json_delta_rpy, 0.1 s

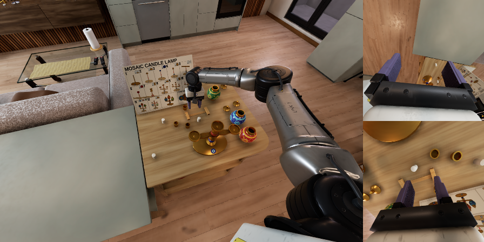R 539 -434 137, -22 15 -96, 56 83 0, 46. L 420 310 445, 0 0 -100, 93 -36 0, 94. Base. Camera 212 -46 750, 40 -36 -84, -66 -75 0

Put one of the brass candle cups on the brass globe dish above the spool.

{"right": {"position": {"x": 18.4, "y": -4.4, "z": -10.7}, "rotation": {"roll": -1.5, "pitch": -2.6, "yaw": 2.1}}}
